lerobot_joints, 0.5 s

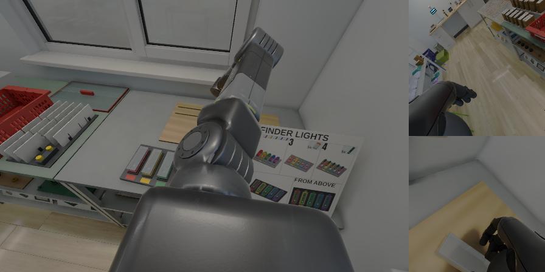R joints 54 109 -114 72 -86 62 -45, -67 -762 28, 0 0 -100, -99 -16 0, 27, tips 16 18 106, 16 76 107, 6 44 74, -10 40 66, -22 40 60. L joints 112 25 -56 78 68 -112 45, 516 139 524, 0 0 -100, -100 0 0, 96, tips 15 12 123, 21 -106 124, 4 -106 125, -13 -107 122, -28 -104 102. Torso joints 292. Base. Head -81 47. Camera 22 -82 602, 7 -67 -74, -99 -15 4
{"right_j1.pos": 53.6, "right_j2.pos": 109.4, "right_j3.pos": -114.0, "right_j4.pos": 72.3, "right_j5.pos": -85.9, "right_j6.pos": 62.2, "right_j7.pos": -44.5, "right_grip.pos": 28, "right_thumb_x.pos": 15.9, "right_thumb_y.pos": 18.0, "right_thumb_z.pos": 106.5, "right_index_x.pos": 16.3, "right_index_y.pos": 75.7, "right_index_z.pos": 107.4, "right_middle_x.pos": 6.4, "right_middle_y.pos": 43.8, "right_middle_z.pos": 74.4, "right_ring_x.pos": -9.9, "right_ring_y.pos": 40.1, "right_ring_z.pos": 66.0, "right_little_x.pos": -21.7, "right_little_y.pos": 39.5, "right_little_z.pos": 59.5, "left_j1.pos": 112.4, "left_j2.pos": 24.6, "left_j3.pos": -56.3, "left_j4.pos": 78.3, "left_j5.pos": 68.2, "left_j6.pos": -111.6, "left_j7.pos": 44.9, "left_grip.pos": 100, "left_thumb_x.pos": 15.1, "left_thumb_y.pos": 12.0, "left_thumb_z.pos": 123.1, "left_index_x.pos": 21.1, "left_index_y.pos": -105.7, "left_index_z.pos": 124.2, "left_middle_x.pos": 4.0, "left_middle_y.pos": -106.2, "left_middle_z.pos": 125.3, "left_ring_x.pos": -12.5, "left_ring_y.pos": -106.9, "left_ring_z.pos": 121.5, "left_little_x.pos": -28.1, "left_little_y.pos": -104.4, "left_little_z.pos": 102.2, "t1.pos": 292.4, "forward.pos": 0.0, "left.pos": 0.0, "turn_left.pos": 0.0, "pan.pos": -81.3, "tilt.pos": 46.9}

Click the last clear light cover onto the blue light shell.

{"right_j1.pos": 53.7, "right_j2.pos": 108.0, "right_j3.pos": -115.9, "right_j4.pos": 71.5, "right_j5.pos": -85.0, "right_j6.pos": 60.6, "right_j7.pos": -44.1, "right_grip.pos": 29, "right_thumb_x.pos": 15.9, "right_thumb_y.pos": 17.3, "right_thumb_z.pos": 106.6, "right_index_x.pos": 15.9, "right_index_y.pos": 76.0, "right_index_z.pos": 108.0, "right_middle_x.pos": 6.5, "right_middle_y.pos": 43.8, "right_middle_z.pos": 74.8, "right_ring_x.pos": -9.7, "right_ring_y.pos": 40.1, "right_ring_z.pos": 66.6, "right_little_x.pos": -21.3, "right_little_y.pos": 39.7, "right_little_z.pos": 59.6, "left_j1.pos": 112.4, "left_j2.pos": 24.6, "left_j3.pos": -56.3, "left_j4.pos": 78.3, "left_j5.pos": 68.2, "left_j6.pos": -111.6, "left_j7.pos": 44.9, "left_grip.pos": 100, "left_thumb_x.pos": 15.1, "left_thumb_y.pos": 12.0, "left_thumb_z.pos": 123.1, "left_index_x.pos": 21.1, "left_index_y.pos": -105.7, "left_index_z.pos": 124.2, "left_middle_x.pos": 4.0, "left_middle_y.pos": -106.2, "left_middle_z.pos": 125.3, "left_ring_x.pos": -12.5, "left_ring_y.pos": -106.9, "left_ring_z.pos": 121.5, "left_little_x.pos": -28.1, "left_little_y.pos": -104.4, "left_little_z.pos": 102.2, "t1.pos": 292.4, "forward.pos": 0.1, "left.pos": 0.1, "turn_left.pos": 0.0, "pan.pos": -81.3, "tilt.pos": 46.9}
